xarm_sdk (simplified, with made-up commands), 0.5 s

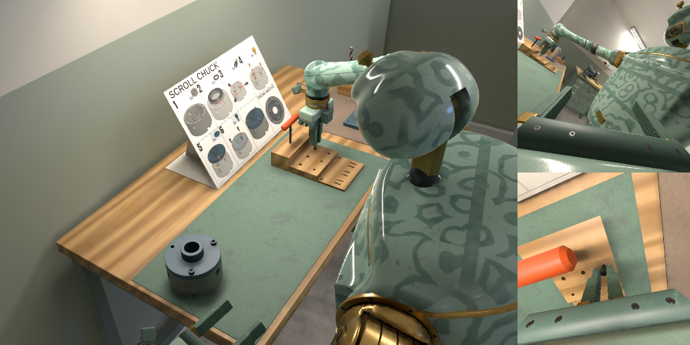R 397 -614 55, 0 0 -100, -26 -97 0, 12. L 300 109 175, -41 -89 21, -75 46 47, 110. Base. Camera 51 568 897, 32 -72 -62, -92 -39 -2
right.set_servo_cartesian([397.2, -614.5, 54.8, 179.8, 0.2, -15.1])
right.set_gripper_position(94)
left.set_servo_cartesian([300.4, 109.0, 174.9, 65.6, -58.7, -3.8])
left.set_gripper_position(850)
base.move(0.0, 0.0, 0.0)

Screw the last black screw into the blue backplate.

right.set_servo_cartesian([414.3, -558.8, 113.2, 179.8, 0.0, -14.2])
right.set_gripper_position(1)
left.set_servo_cartesian([300.4, 109.3, 174.8, 65.6, -58.7, -3.8])
base.move(0.0, -0.1, 0.0)
